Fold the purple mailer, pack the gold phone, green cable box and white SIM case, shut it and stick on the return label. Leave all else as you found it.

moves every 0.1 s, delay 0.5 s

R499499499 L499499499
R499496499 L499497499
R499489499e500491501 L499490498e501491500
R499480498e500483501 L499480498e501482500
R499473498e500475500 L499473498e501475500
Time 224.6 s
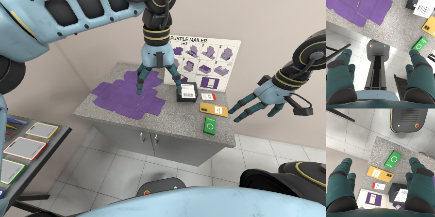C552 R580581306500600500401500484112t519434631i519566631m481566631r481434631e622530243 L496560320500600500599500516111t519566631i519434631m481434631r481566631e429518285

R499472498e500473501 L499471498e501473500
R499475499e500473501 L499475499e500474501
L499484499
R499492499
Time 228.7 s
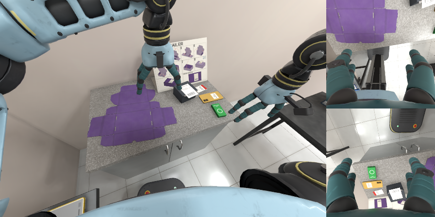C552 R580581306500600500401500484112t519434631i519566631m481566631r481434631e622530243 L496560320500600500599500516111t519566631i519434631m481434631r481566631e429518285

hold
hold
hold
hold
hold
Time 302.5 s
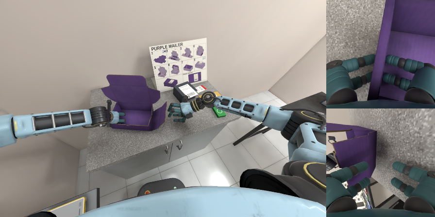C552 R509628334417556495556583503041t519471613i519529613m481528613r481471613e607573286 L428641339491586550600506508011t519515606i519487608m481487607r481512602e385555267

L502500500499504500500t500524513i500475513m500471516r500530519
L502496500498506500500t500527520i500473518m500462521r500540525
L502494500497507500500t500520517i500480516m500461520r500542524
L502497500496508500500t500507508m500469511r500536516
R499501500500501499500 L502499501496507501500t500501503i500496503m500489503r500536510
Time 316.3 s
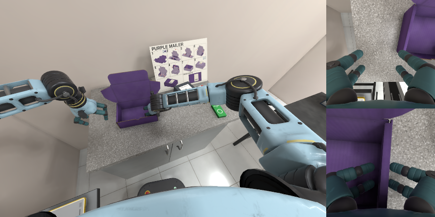C552 R486639353486587547595498531028t519480609i519524609m481522608r481479608e563562312 L421608319495599513594500533068t519542627i519458627m481458627r481542627e378540251

R506460491491504498500
R510448489487506497500
R518444490484506497500
R531448493481504496500
R541455497480502495500
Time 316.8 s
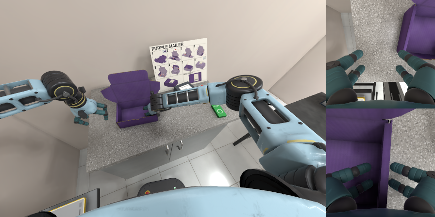C552 R486638352487587547595498531031t519477609i519524609m481523609r481478609e564562312 L421608319495599513594500533068t519542627i519458627m481458627r481542627e378540251

R547462500481501495500
R541471501484501496500
R528481501
hold
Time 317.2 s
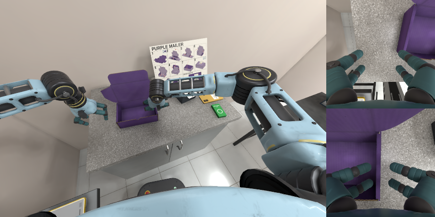C552 R490623350491593535597499525030t519477609i519523609m481523609r481477609e567555312 L421608319495599513594500533068t519542627i519458627m481458627r481542627e379540251

hold
hold
hold
hold
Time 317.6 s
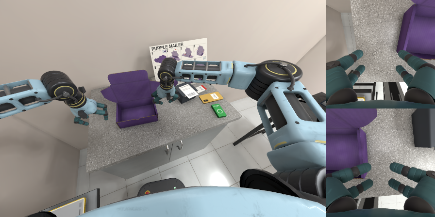C552 R503612349496598517597500524030t519477609i519523609m481523609r481477609e575549310 L421608319495599513594500533068t519542627i519458627m481458627r481542627e378540251

Rt500499502i500501502m500502502r500498502
Rt500491512i500509512m500510511r500490512
Rt500477520i500525520m500525520r500475520
Rt500464519i500533520m500532520r500468520
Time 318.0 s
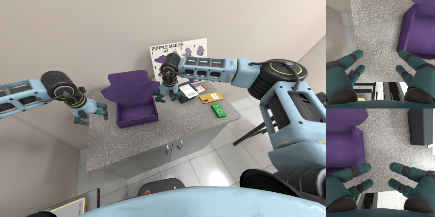C552 R505610349497599514597500524030t519477609i519523609m481523609r481477609e577549310 L421608319495599513594500533068t519542627i519458627m481458627r481542627e378540251

Rt500469511i500530512m500530512r500470512
Ri500523504m500523504r500477504
Rt500491500
hold
hold
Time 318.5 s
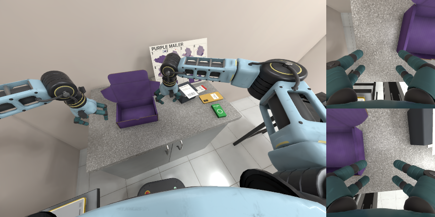C552 R505610349497599514597499524059t519461625i519537624m481537624r481463624e577549310 L421608319495599513594500533068t519542627i519458627m481458627r481542627e378540251

Lt500501501i500499501m500499501r500501501
Lt500506503i500494503m500494503r500506503
Lt500512504i500485504m500485504r500515504
Lt500520503i500480503m500480503r500520503
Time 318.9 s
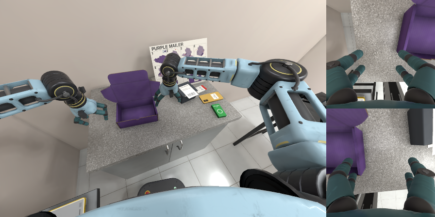C552 R505610349497599514597499524112t519435631i519565631m481565631r481435631e577549310 L421608319495599513594500533068t519542627i519458627m481458627r481542627e378540251

Lt500514501i500482501m500482501r500518501
Lt500511500
hold
Li500498500r500502500
hold
R509500499499504500500t500511500i500489500m500489500r500511500 L499496501500505498500t500490499i500512500m500512500r500488500
